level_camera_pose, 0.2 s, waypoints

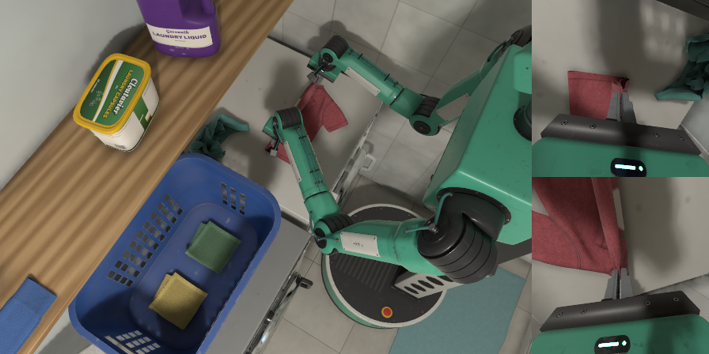R 168 1330 907, -17 98 11, -84 -20 51, 4. L 9 1328 651, -18 98 12, -84 -22 50, 3. Base. Camera 1403, -2 93 36, 100 2 0
R542833477483598511416480551004 L502832413482598512416478550003 B500500500

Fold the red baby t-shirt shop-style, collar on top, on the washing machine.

R540833475483598511416480551006 L501832411482598512416478550002 B500491500
